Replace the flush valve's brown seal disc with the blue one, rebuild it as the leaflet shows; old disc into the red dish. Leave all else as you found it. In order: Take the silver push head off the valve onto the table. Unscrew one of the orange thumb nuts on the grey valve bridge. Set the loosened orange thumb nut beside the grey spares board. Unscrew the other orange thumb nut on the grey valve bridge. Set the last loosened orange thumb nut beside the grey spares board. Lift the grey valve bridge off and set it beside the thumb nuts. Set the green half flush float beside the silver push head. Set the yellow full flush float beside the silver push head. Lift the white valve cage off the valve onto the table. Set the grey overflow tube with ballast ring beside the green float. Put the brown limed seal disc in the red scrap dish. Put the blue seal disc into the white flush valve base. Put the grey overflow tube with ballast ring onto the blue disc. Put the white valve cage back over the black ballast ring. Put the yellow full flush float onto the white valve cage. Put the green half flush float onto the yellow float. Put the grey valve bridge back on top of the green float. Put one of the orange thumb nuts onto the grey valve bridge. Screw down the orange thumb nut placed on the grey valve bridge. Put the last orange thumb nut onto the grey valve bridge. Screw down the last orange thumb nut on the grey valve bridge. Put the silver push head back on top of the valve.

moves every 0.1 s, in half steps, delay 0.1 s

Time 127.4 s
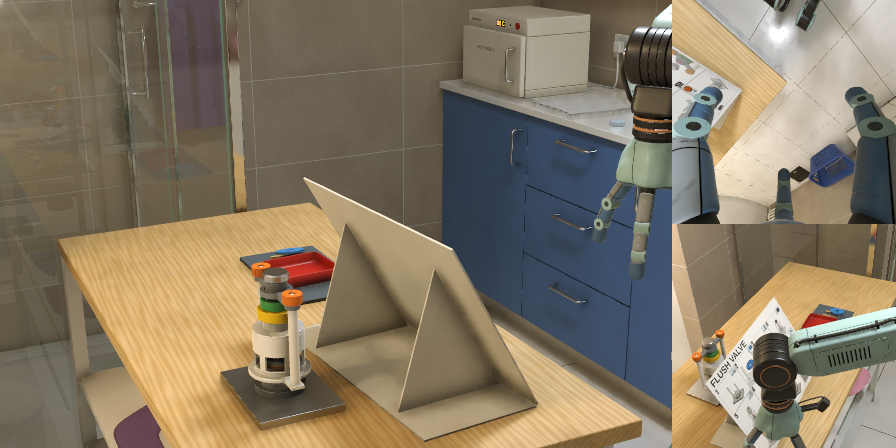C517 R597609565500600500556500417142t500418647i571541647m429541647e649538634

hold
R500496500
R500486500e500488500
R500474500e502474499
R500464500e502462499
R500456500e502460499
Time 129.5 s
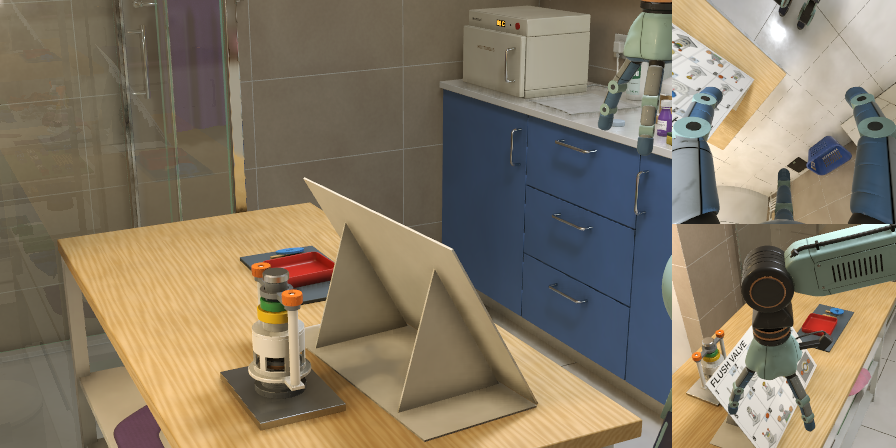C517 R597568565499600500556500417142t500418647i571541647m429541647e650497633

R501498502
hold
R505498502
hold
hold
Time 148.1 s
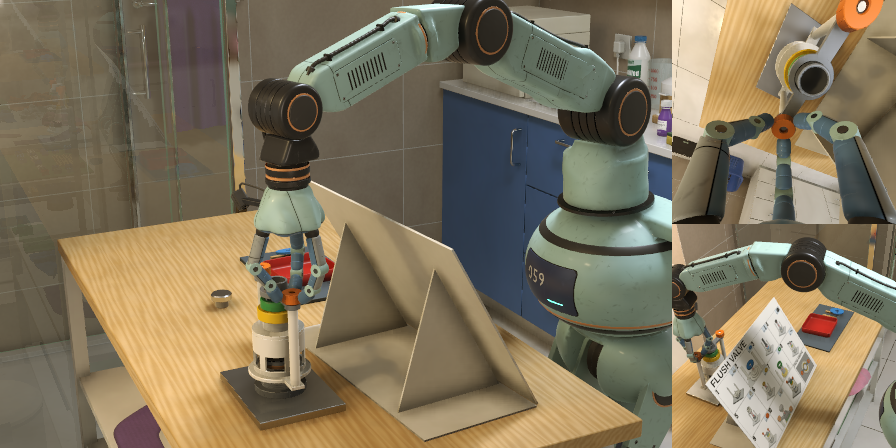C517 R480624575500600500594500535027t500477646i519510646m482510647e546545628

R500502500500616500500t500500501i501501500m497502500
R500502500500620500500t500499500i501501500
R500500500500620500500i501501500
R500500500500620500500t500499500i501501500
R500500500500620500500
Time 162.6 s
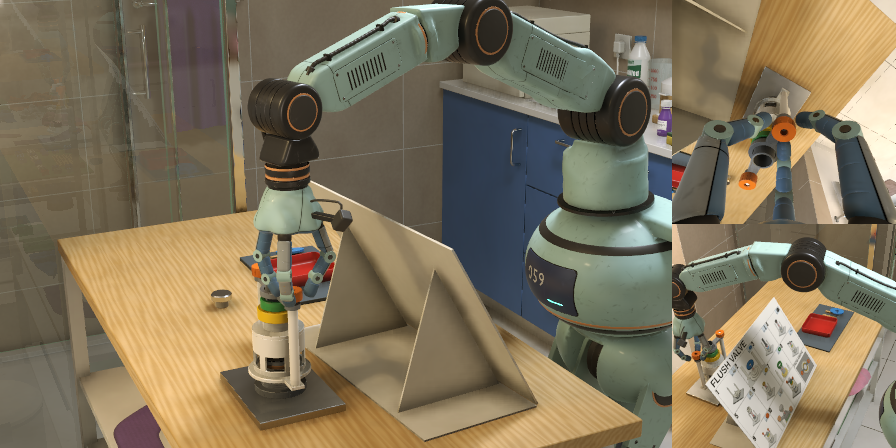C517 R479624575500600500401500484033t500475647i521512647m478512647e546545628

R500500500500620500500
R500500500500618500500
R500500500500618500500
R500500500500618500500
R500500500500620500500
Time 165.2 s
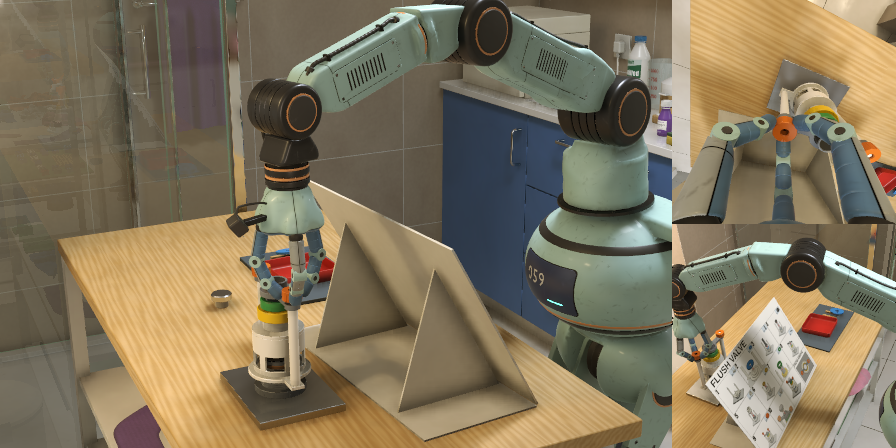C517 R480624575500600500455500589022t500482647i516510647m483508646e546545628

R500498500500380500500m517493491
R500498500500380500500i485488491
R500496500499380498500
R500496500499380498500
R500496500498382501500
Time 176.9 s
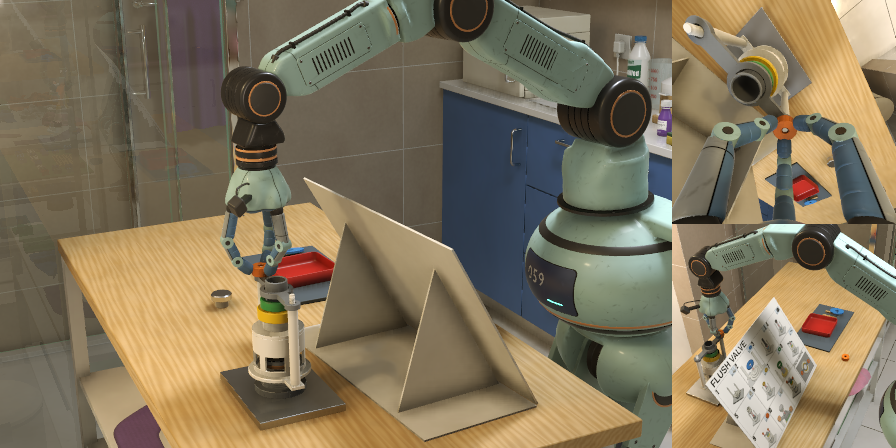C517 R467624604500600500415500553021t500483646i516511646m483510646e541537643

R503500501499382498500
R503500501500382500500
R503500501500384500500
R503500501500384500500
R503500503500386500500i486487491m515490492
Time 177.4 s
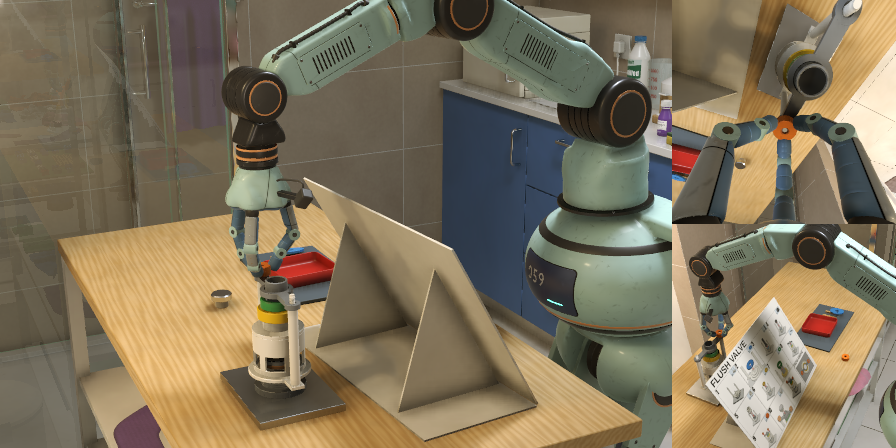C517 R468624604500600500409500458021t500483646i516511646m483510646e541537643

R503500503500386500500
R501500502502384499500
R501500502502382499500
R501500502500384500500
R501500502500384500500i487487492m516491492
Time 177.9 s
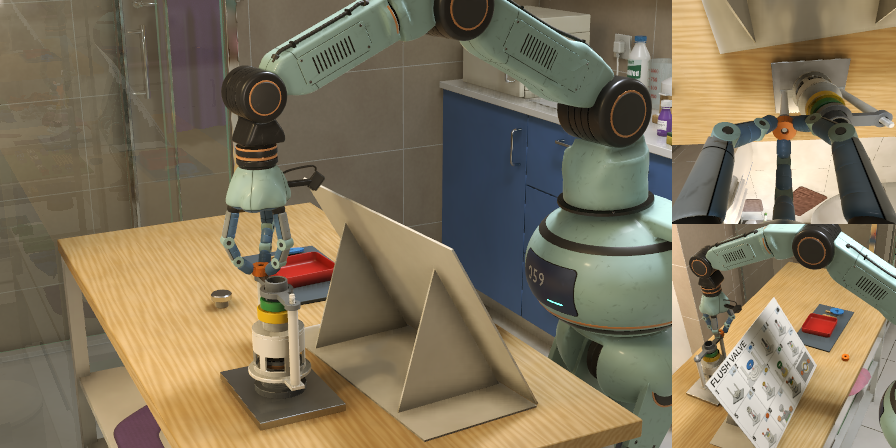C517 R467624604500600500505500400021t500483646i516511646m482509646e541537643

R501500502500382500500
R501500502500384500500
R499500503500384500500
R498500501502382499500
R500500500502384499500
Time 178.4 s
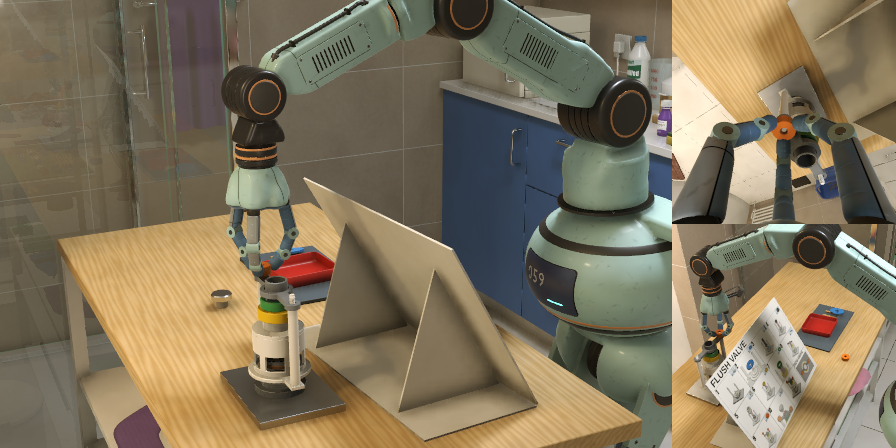C517 R467624604500600500591500459021t500483646i516510646m483509646e541538643

R500500500500394500500
R500500500500430500500
R500500500500474500500
hold
hold
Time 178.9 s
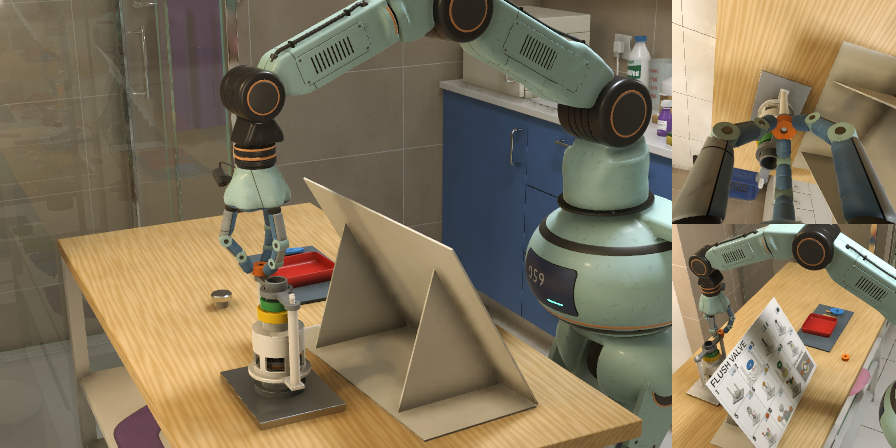C517 R467624604500600500598500521021t500482646i516510646m483509646e541538643

R501500502500502500500t500510495i490491494m512494494
Rt500503498i497497498m504498498
R498500501500504500500t500499500i501501500m499500500
R498500501500512500500t500497500i503502500m497502500
R500502500500552500500t500496500i504502500m496502500
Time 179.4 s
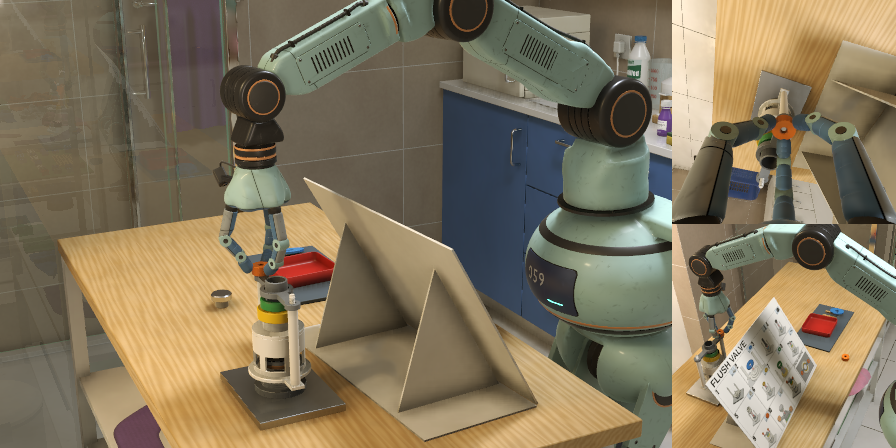C517 R467624604500600500598500518025t500481647i517511646m482510646e541538643

R500502500500594500500
R500500500500614500500t500497500i501501500m499500500
R500500500500620500500
R502500499500620500500i501500500
R502500499500618500500i501500500
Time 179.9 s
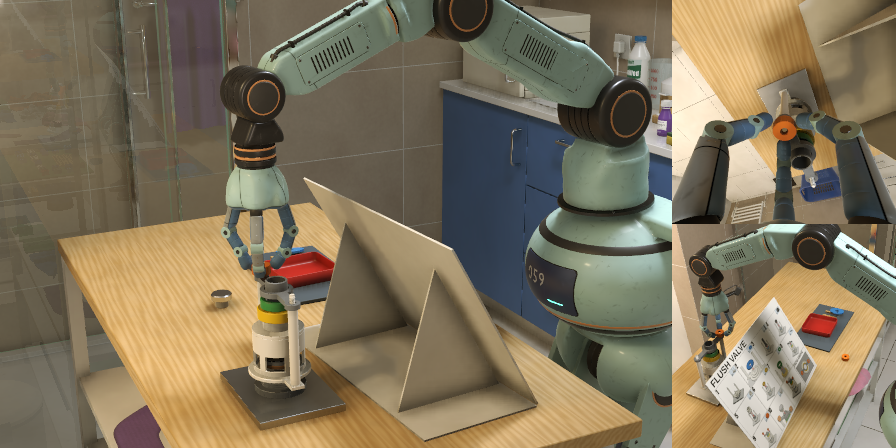C517 R467624604500600500574500433032t500476647i520513646m479512646e541538643

R500500500500618500500m500501500
R500502500500618500500
R500502500499620498500
R500500500499620498500
R500500500500618500500
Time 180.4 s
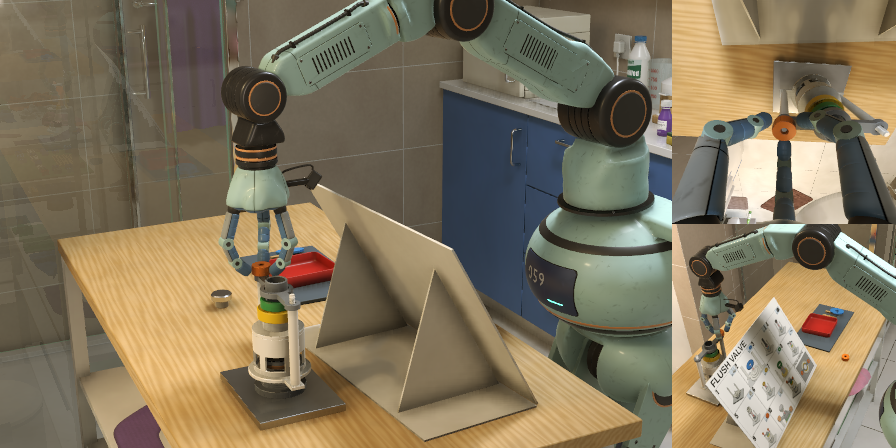C517 R467624604500600500472500404033t500476647i521512646m479513646e541538643

R502500499500620500500
R502500499500618500500
R500500500500618500500
R500502500500618500500
R500502500500618500500
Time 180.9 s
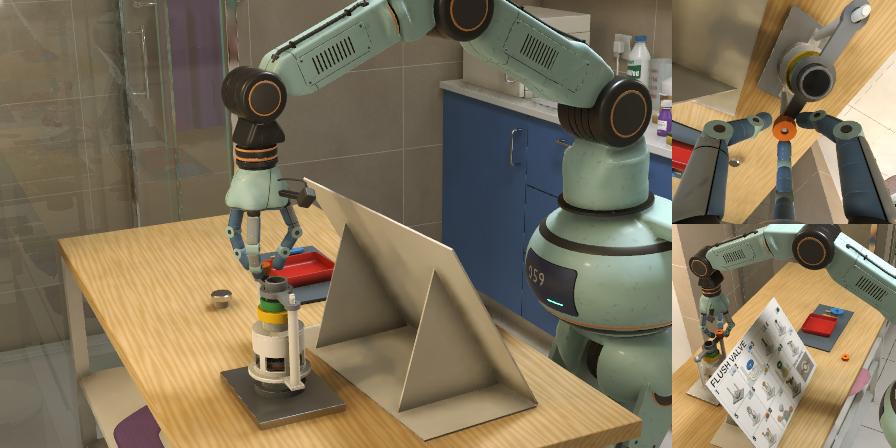C517 R467624604500600500401500483033t500476647i521512646m479513646e541538643

R500500500500618500500
R500500500500618500500
R500500500500618500500
R500500500500620500500
R502500499500618500500
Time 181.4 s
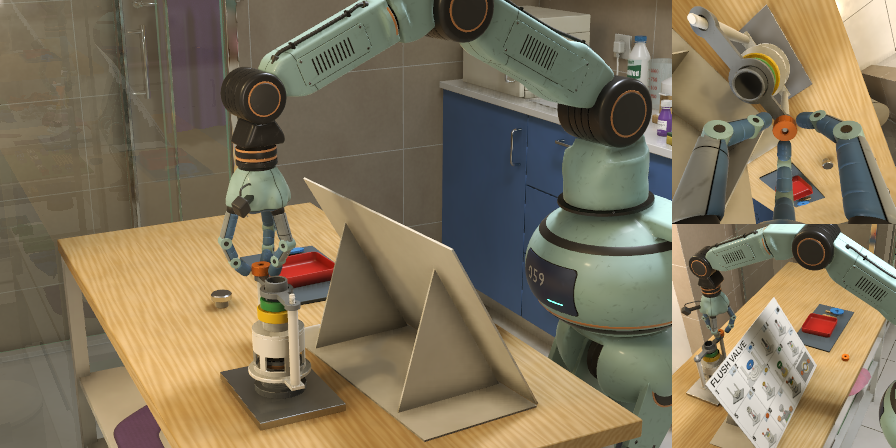C517 R467624604500600500441500581033t500476647i521512646m479513646e541538643

R502502499500612500500
R500500500500570500500
hold
hold
hold
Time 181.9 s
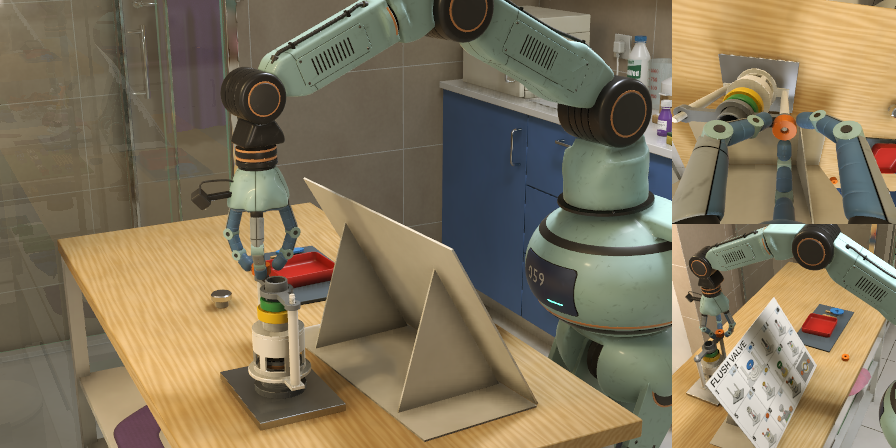C517 R468624604500600500502500600033t500476647i521512646m479513646e541538643

Rt500505500i496498500m503498500
R500500500500498500500
R500500500500496500500t500505500i496498500m503498500
R500500500500496500500t500505500i496497500m503498500
R500500500500496500500t500500499i501500500m503498500
R500500500500490500500t500499500i501500500m503498501
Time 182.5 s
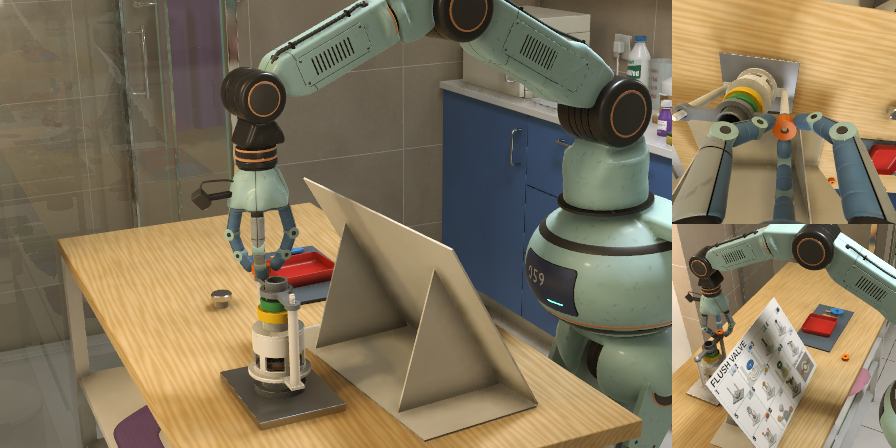C517 R468624604500600500499500600024t500481647i518511647m483510646e541538643

R500502500500450500500t500505498i496497498m502498499
R500500500500404500500t500510496i489493495m508495495
R500500500500384500500t500512495i486491493m512494493
R500500500500382500500t500512495i485490492m514493492
R500500500500380500500t500513495i484489492m515493492
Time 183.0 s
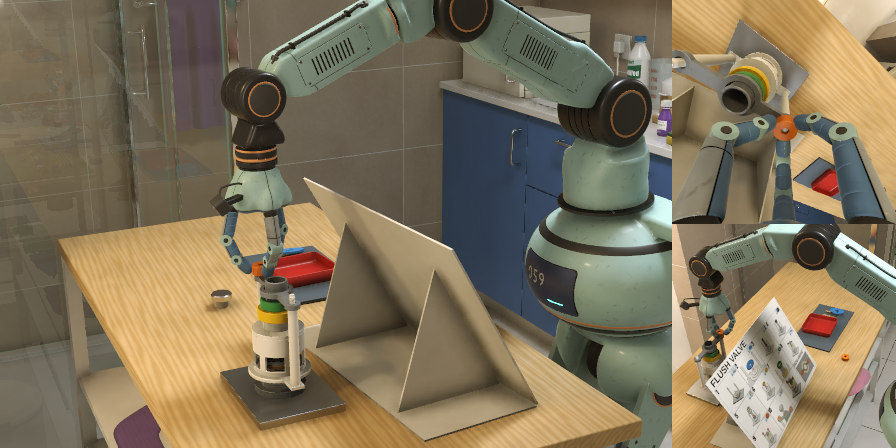C517 R468624604500600500435500576022t500482646i517511646m483509646e541538643

R500500500500380500500t500513494i484488491m516492491
R499500498500382500500
R499500498499382498500
R501500497499382498500
R501500497500382500500m517493491
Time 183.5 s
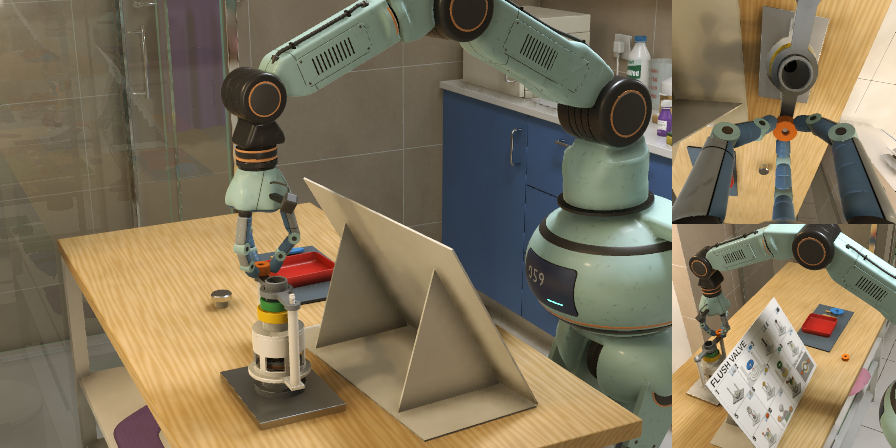C517 R467624604500600500403500474021t500483646i516512646m483509646e541538643

R501500497500382500500
R501500497500380500500
R503500497500380500500i485487491m517494492
R503500497500382500500
R504500498500382500500
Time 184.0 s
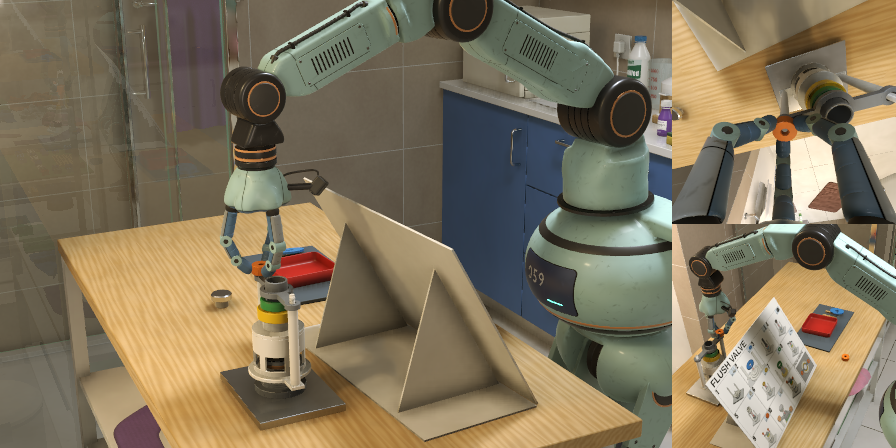C517 R467624604500600500481500402021t500483646i515511646m483509646e541538643

R504500498500382500500
R504500498500380500500
R504500498499380498500
R504500498499382498500
R504500500500380500500
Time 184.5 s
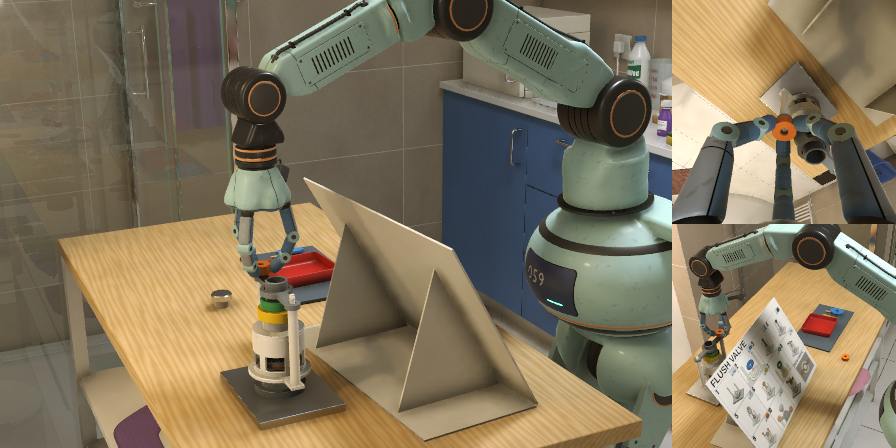C517 R467624604500600500572500431021t500482646i516511646m483509646e541538643

R504500500500380500500
R504500500500390500500
R503500501500430500500
R503500501500474500500
hold
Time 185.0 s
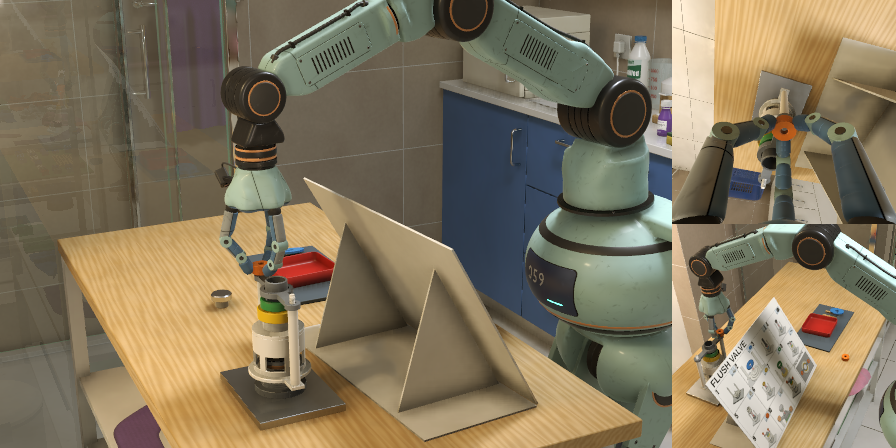C517 R467624604500600500598500522021t500482646i516510646m484508646e541537643

Rt499514493i485488491m516495492
Rt499511496i489491494m512496495
R503500501500504500500t500504498i496497498m504499498
Rt500499500i501501500m499500500
R503500501502504499500t500497500i502502500m497501500
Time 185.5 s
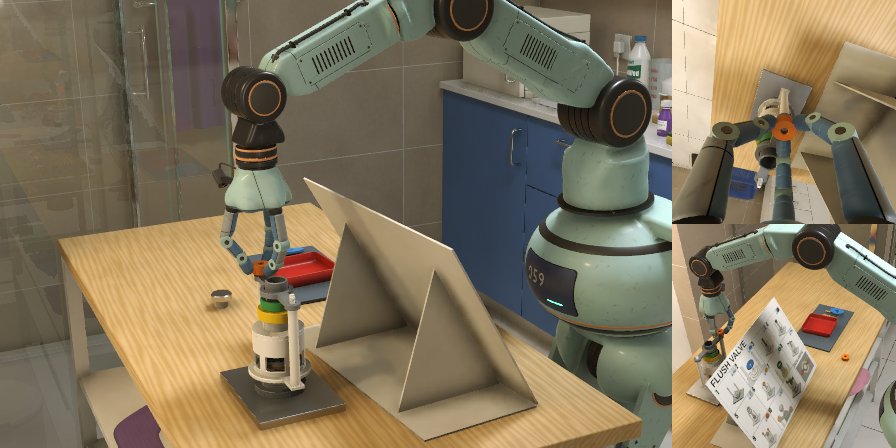C517 R467624604499600500598501522022t500481647i517510646m484509646e541537643

R501500502501512497500t500496500i503502500m496502500
R501502502499552498500m497502500
R500502500500596500500m499501500
R500500500500616500500t500499500i501500500m499501500
R500500500500620500500
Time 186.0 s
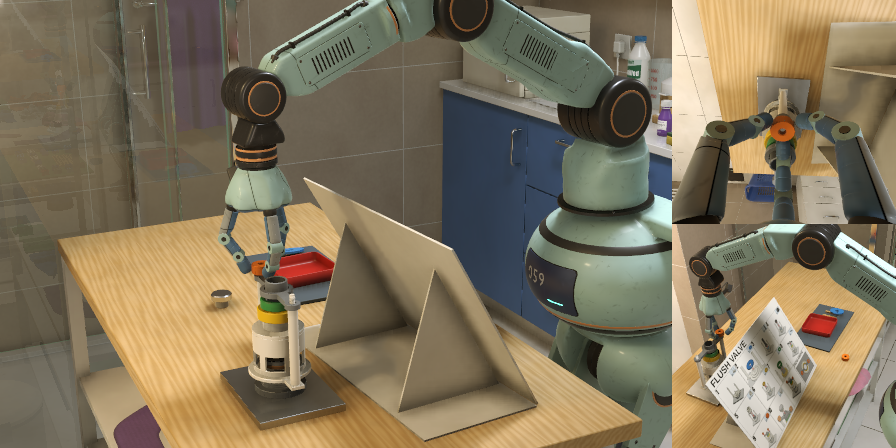C517 R468624604500600500596500473031t500477647i520513647m480511646e541538643

R500500500500620500500
R500500500500620500500i501500500m500501500
R500500500500620500500
R500500500502618499500
R500500500502616499500t500499500
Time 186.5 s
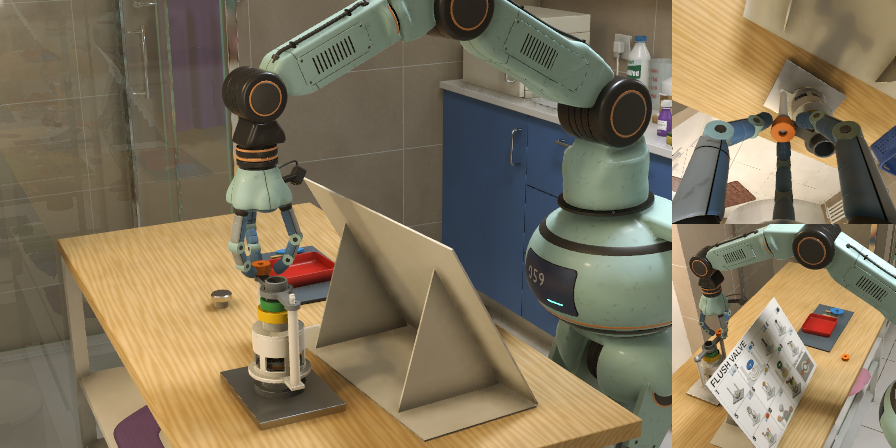C517 R468624604500600500517500401032t500476647i521512647m479512646e541537643

R500500500500618500500
R500500500500618500500
R498500501500618500500
R498500501500618500500
R500500500500620500500
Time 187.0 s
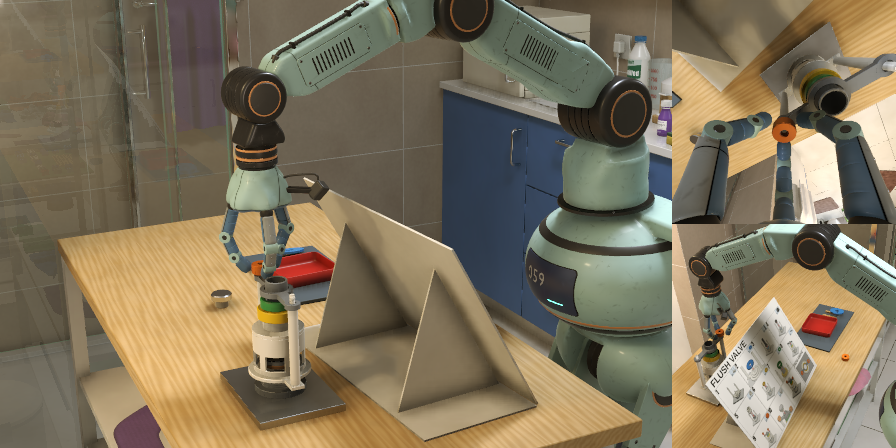C517 R467624604500600500420500440033t500475647i521512647m479512646e541538643

R500500500500620500500
R500500500500618500500
R500500500500618500500
R500500500500620500500
R500500500500618500500
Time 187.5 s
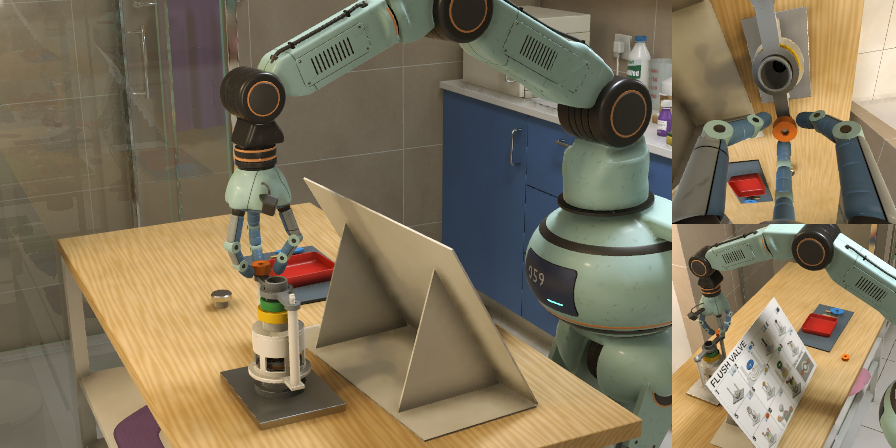C517 R467624604500600500412500547033t500475647i521512647m479512646e541538643

R500500500500618500500
R500500500500618500500
R501500502500618500500
R501500502501618502500
R500500500501610502500
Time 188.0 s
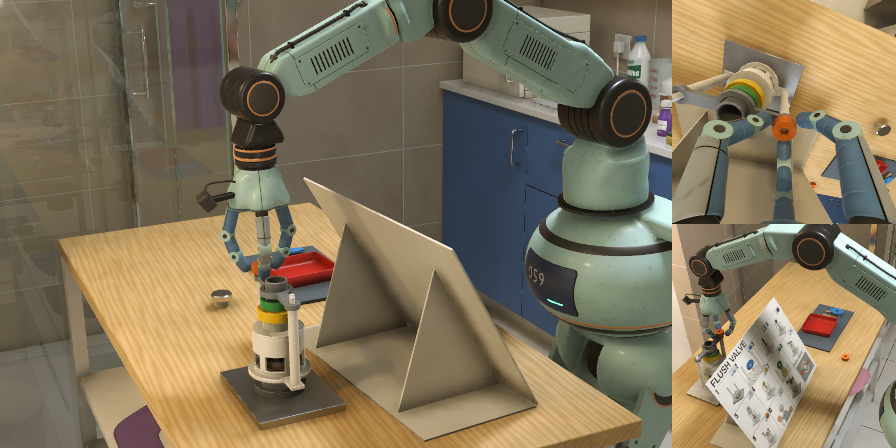C517 R467624604500600500504500600033t500475647i521512647m479512646e541537643

R499500498500568500500
R500500500500524500500
R500500500
hold
Rt500506500i496497500m504498501
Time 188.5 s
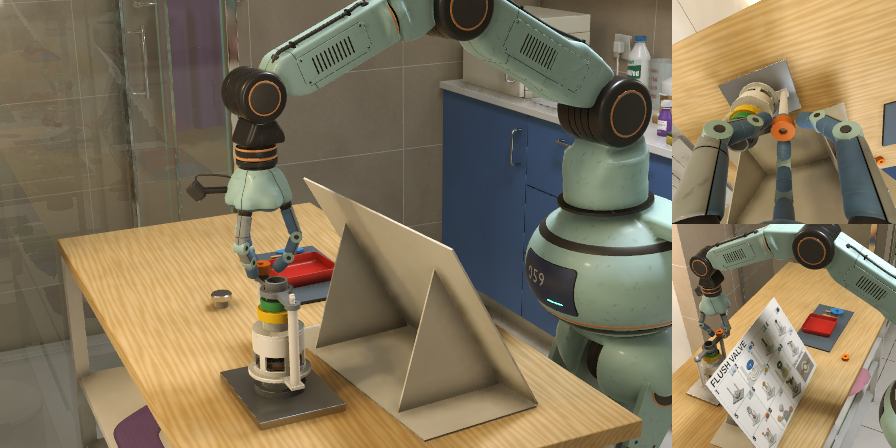C517 R467624604500600500544500590033t500475647i521512647m479512646e541537643

R500500500500498500500
R500500500500496500500t500506500i495497500m504498500
Rt500501500i495497500m505497500
R500500500499498498500t500500499i499500499m505497499
R500500500499496498500t500505498i496497498m504498498
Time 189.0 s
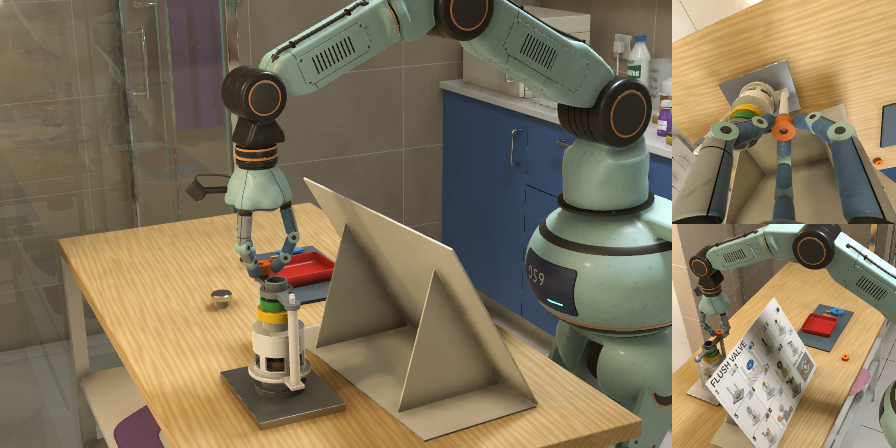C517 R467624604500600500542500591024t500479647i518510648m484509648e541537643

R500502500500488500500t500511496i489494495m509495495
R500500500501448502500t500513495i487492493m512493493
R500500500500406500500i488492494
R500500500500386500500i488491493m512493493
R500500500500380500500t500512494i486490492m514492492
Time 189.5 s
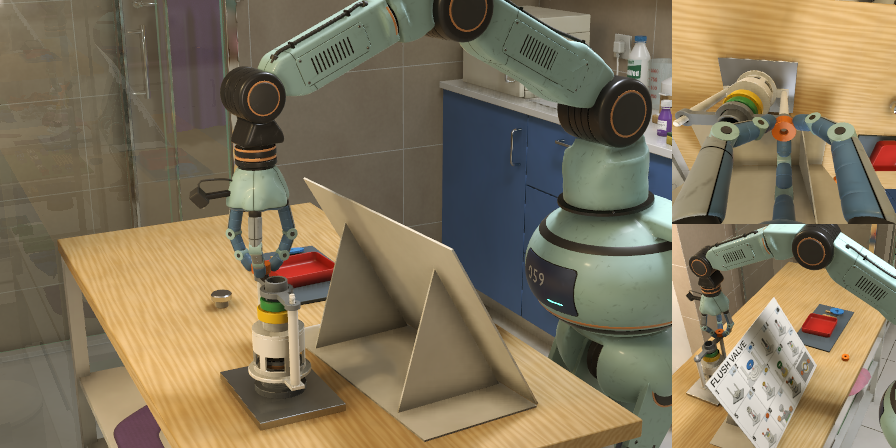C517 R467624604500600500484500599022t500481647i516510647m484509647e541538643

R502500499500380500500t500514494i485489491m515491491
R500498500500382500500i484489491m516490491
R500498500500380500500t500514494
R503500501500382500500i484488491
R503500501500382500500
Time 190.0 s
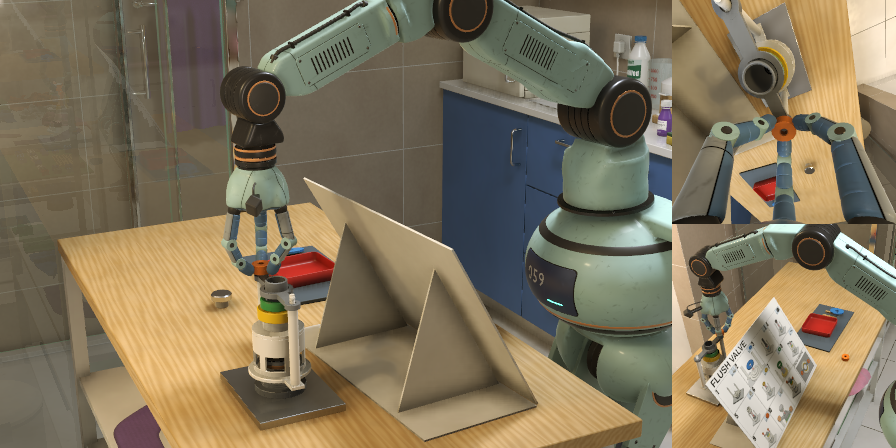C517 R467624604500600500404500528021t500482647i516510647m485510646e541538643

R500498500500382500500
R500498500500382500500
R503500501500382500500
R503500501500382500500
R502500499500380500500
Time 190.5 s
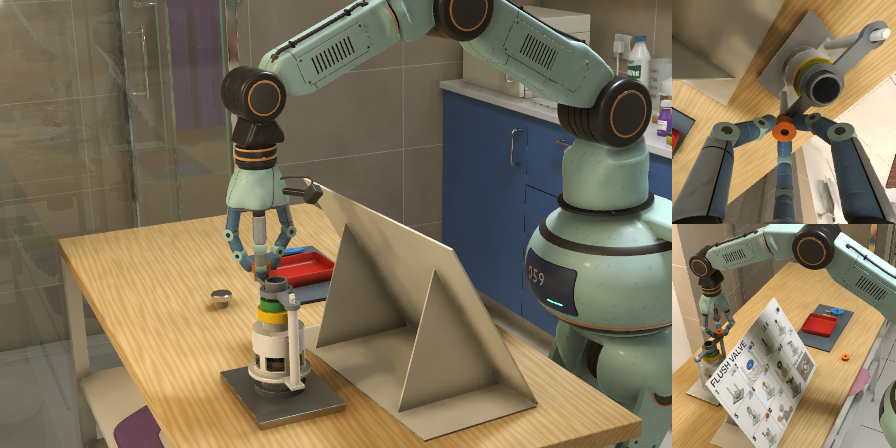C517 R467624604500600500425500434021t500482647i516511647m485510647e541537643

R502500499500380500500
R503500501502380499500
R501500502502382499500
R501500502500380500500
R503500501500382500500
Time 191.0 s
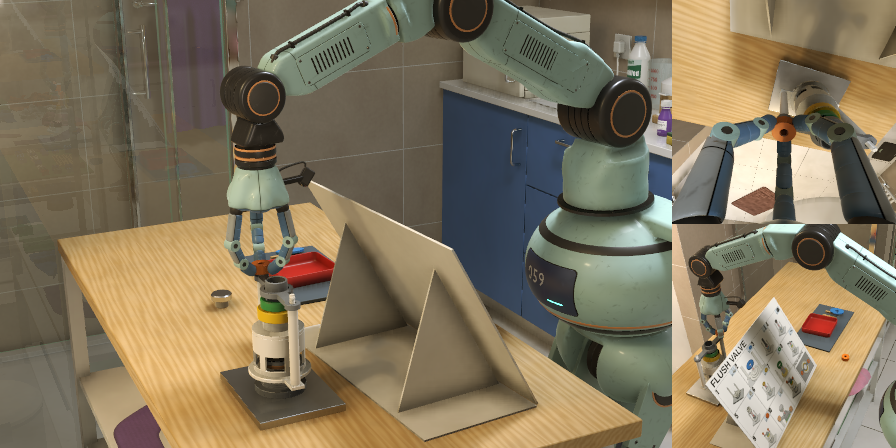C517 R467624604500600500537500407021t500482647i516510647m484509647e541538643

R503500501500382500500
R501500502500380500500i486487491
R501500502500382500500
R501500502500380500500
R501500502500390500500
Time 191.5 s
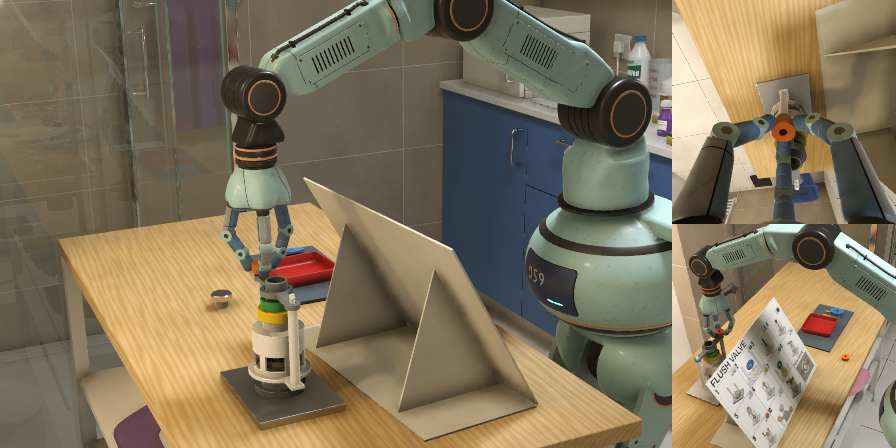C517 R467624604500600500600500492021t500481647i516510646m484509647e541537643

R501500502500430500500
R500500500500474500500
hold
Rt500512494i488489492m514492492
Rt500508497i493492496m509495496
R501500502500502500500t500503499i497497499m503498499
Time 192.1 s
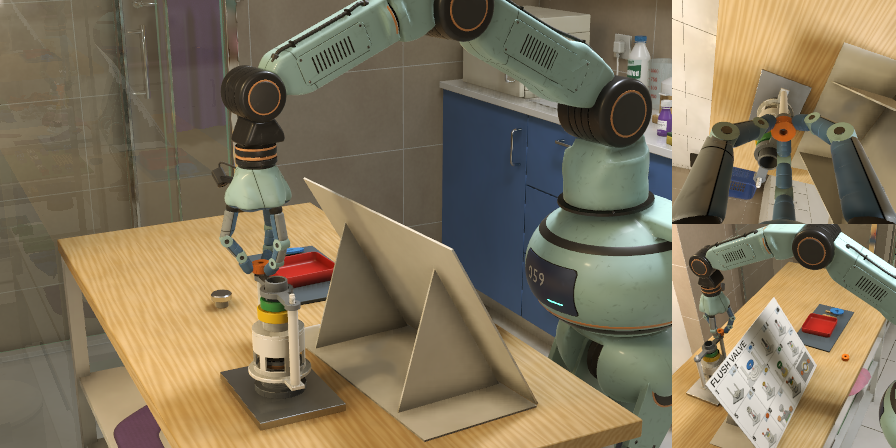C517 R467624604500600500597500523022t500481647i517510647m484509647e541537643

Rt500499500i500501500m499500500
R500500500500504500500t500497500i502502500m497501500
R500502500500512500500t500496500i504503500m496502500
R500500500500552500500t500496499i505502499m496503499
R500500500500594500500i503501500m497502500
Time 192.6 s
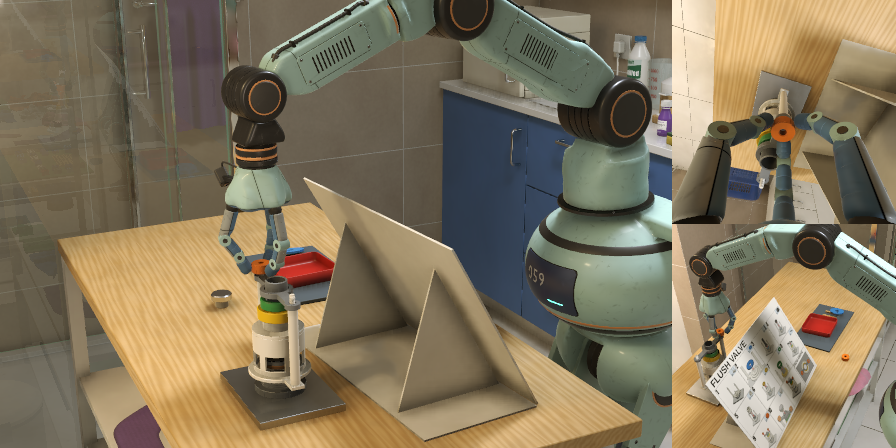C517 R467624604500600500600500505031t500476647i520512647m480511647e541537643

R500500500500614500500i501500500
R500500500500618500500
R500500500500618500500
R500500500500618500500t500501500
R500500500499618498500
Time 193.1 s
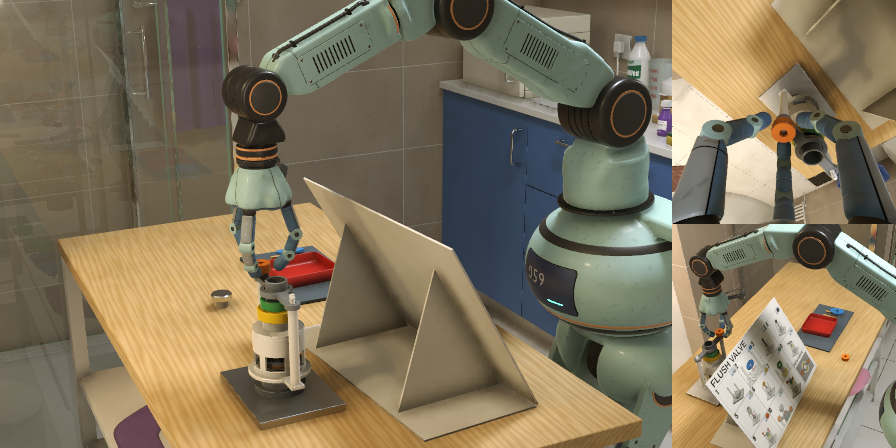C517 R467624604499600500559500420034t500475646i521512647m479512647e541537643

R500498500499620498500
R500500500500618500500
R500500500500618500500
R500500500500618500500
R500500500500620500500
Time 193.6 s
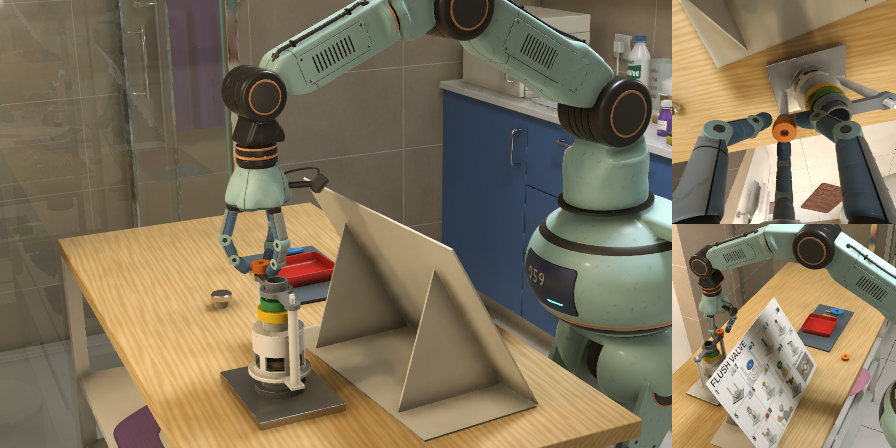C517 R467624604500600500445500417033t500476646i521512647m479512647e541537643

R500500500500620500500
R500500500500618500500
R500500500500618500500
R500500500500618500500
R500500500500620500500
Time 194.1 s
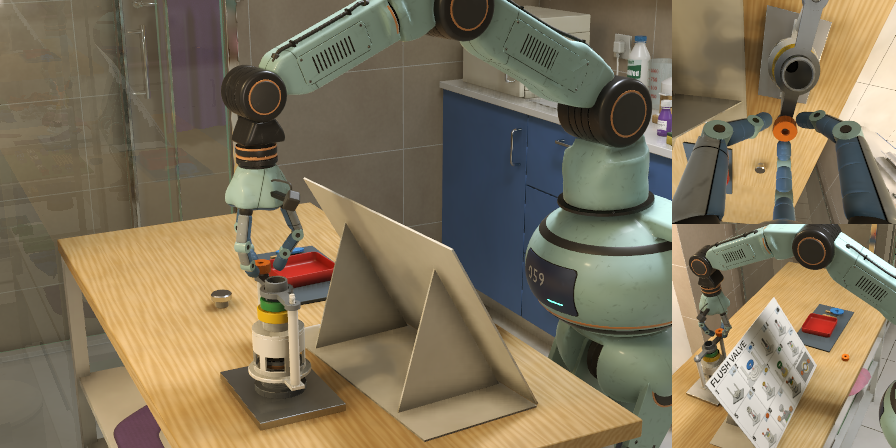C517 R467624604500600500401500514033t500476646i521512647m479512647e541537643

R500500500500618500500
R500500500500618500500
R500500500500620500500
R500500500500618500500
R500498500500618500500
